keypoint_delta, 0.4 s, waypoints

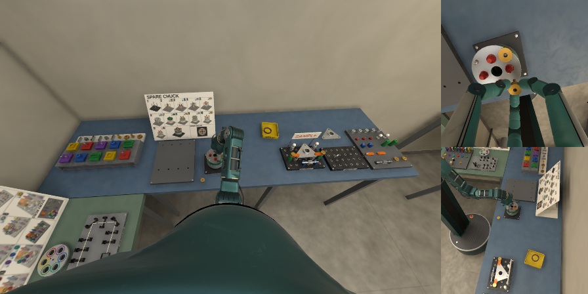R 2 706 443, 0 100 0, 75 0 -66, 19, tips 0 -16 152, 16 9 152, -16 9 152. Base. Head 8 54. Camera 837, 0 81 58, 100 0 0

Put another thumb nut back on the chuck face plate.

R499513500511500491489500510t500512494i485491491m515491491 B500500500 E500500
